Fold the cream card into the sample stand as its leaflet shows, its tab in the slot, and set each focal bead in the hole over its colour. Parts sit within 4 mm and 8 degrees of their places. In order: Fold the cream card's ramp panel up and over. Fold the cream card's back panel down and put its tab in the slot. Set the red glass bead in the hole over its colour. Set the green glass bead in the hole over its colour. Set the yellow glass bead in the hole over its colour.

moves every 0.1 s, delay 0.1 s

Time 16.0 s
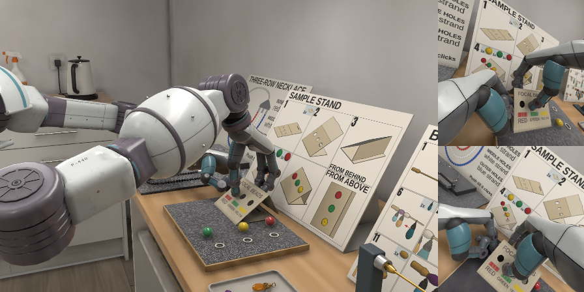C515 R520592486490599496583510555048t522524653i530592655m506593654e434567391 L513601496531557424407500462000t530445600i526441654m508445593e417579628

R494506497502499495500
R497506498501500496500
R498507499501500497500
R498507499501500498500i500498499
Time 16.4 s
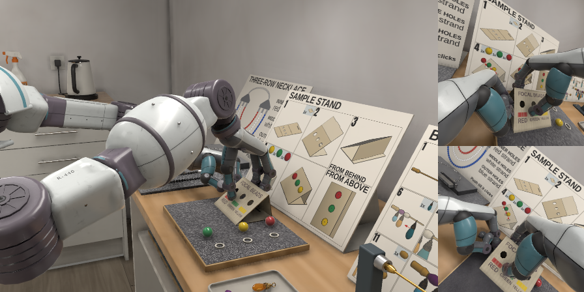C515 R518594485498600499583502555048t522524653i530592655m506593654e431570385 L512601496531557424407500462000t530445600i526440654m508445593e417579628

R497506499501500499500
R497506498501500499500 L501503500i499496501
R496507498501499499500i500496500
R495507498501499498500t500502500i500497500m500499500
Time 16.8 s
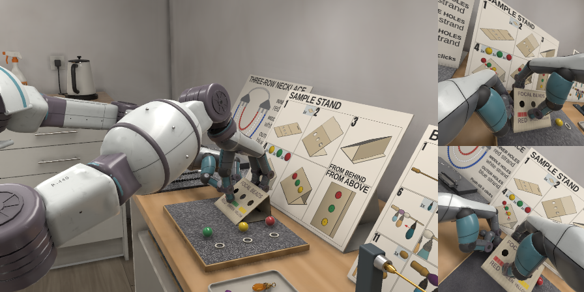C515 R517595485501600500583499555050t522524653i530595654m506593654e430572383 L512601496531557424407500462000t530446600i526440654m508445593e417579628

R495507498501500497500t500505500i500495500m500498500
R496505498502500496500
hold
Rm500497499
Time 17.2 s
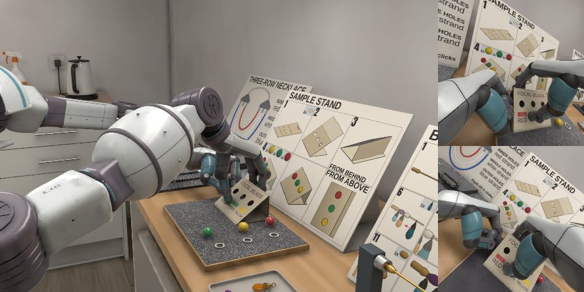C515 R515595484505600502583495555049t521526653i529597655m506593655e428574379 L512601496531557424407500462000t530446600i526441654m508445593e417579628

Ri500493499
hold
Rt501502500i500495499m500498499
R502505500500499501500t500501500i500498500m500499500 L502501501
R504503501499499503500t500499500i500500501m500501500
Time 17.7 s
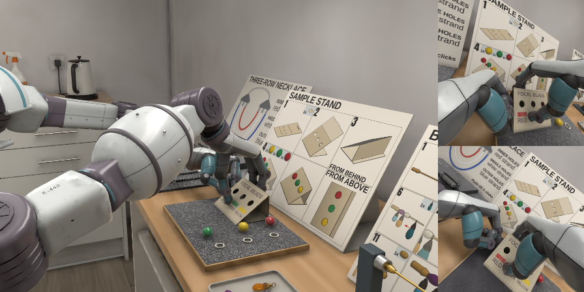C515 R515595484505600502583495555049t521526653i529598655m506594655e428574379 L512601496531557424407500462000t530446600i526441654m508445593e417579628

R508498503498500506500i500501500 L501500501
R511492504497500508500t500499500
R512482505497500507500m500501500 L501501500
R509475503t500498500i500499500m500501500
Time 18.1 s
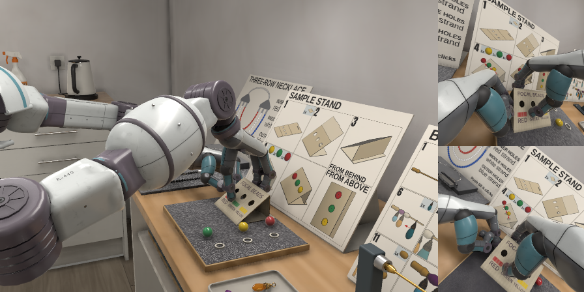C515 R518593485495600498583505556052t522524653i529598655m506594655e431570384 L513601496531557424407500462000t530446600i526439654m508445593e417578628

R507469495499502500500i500498500 Li499497501
R507471483500505499500t500498500i500497500
R509479468501509498500i500497500 Li499498501
R510493455501513497500e489501474 Li499499500
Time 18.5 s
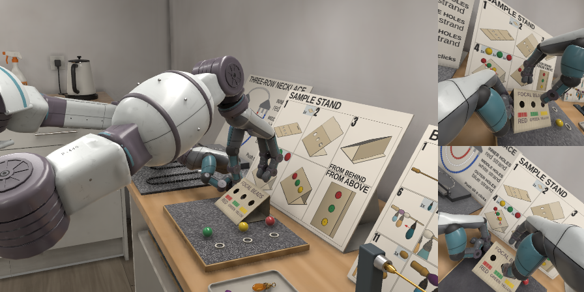C515 R521582482494600498585506552053t521522653i529596655m506595655e433562387 L513601496531557424407500462000t530445600i525438654m508445593e417579628

R511505450501514497500 Li499500500
R510513453501513497500
R508521463500511498500
R505525474500508498500t500499500 L500501500
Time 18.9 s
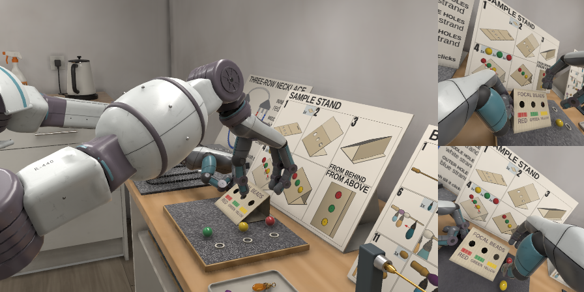C515 R525584462498600500594502535052t521522653i529595655m506595655e428564376 L513601496531557424407500462000t530445600i526439654m508445593e417578628

R503520486500504499500 Li500501500
R502511493500502500500
hold
Li500501500
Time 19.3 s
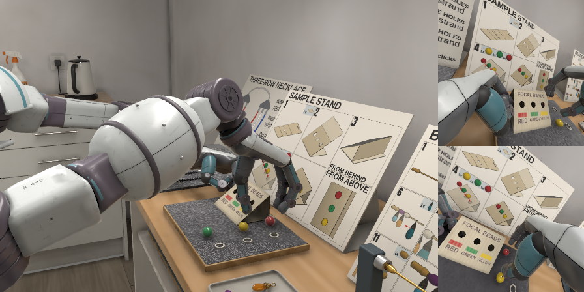C515 R526591457499600500596501529053t521522653i529595655m506595655e424568371 L513601496531557424407500462000t530445600i526439654m508445593e417578628

Li500502499
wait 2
Li499500500
Li499499500
R499500500
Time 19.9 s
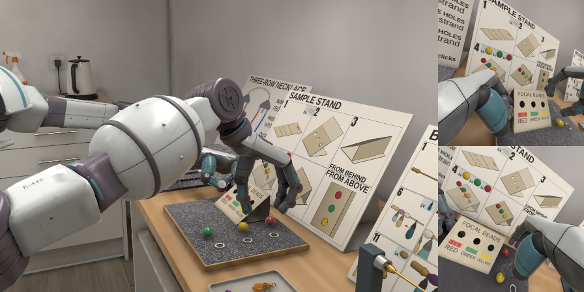C515 R526590457499600500596501529053t521522653i529595655m506595655e424568371 L513601496531557424407500462000t530446600i526441654m508445593e417578628

Li499500500
R500500500 Li499499500
Li499500500
hold
Rt500503501i500496500m500496500
R502501501t500505501i500494500m500494500
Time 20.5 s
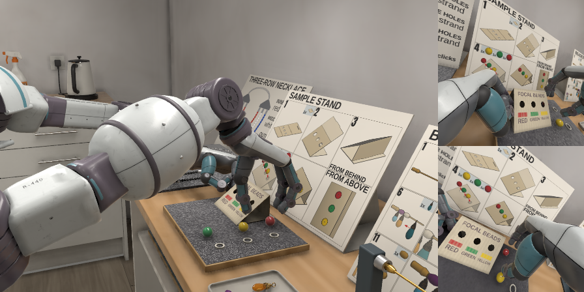C515 R526590457499600500596501529053t521522653i529595655m506595655e424568371 L513601496531557424407500462000t530446600i526440654m508445593e417578628

R504503502t500505500i500494500
R506505503t500505500i501494500m500494500 Li500501500
R507506504t500505500i501494500m500494500
R506508504t500505500i500494500m500494500
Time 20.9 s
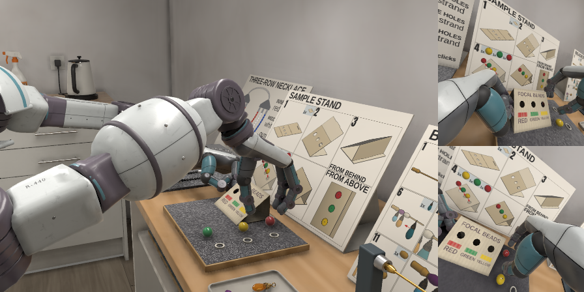C515 R527591458499600500596501529041t522527654i530588655m506589655e425568372 L513601496531557424407500462000t530446600i526440654m508445593e417578628

R504509504t500505500i500494500m500494500
R503510503t500505500i500494500m500494500 Li500501500
R501509502t500505500i500494500m500494500
R500509501t500505500i500494500m500494500
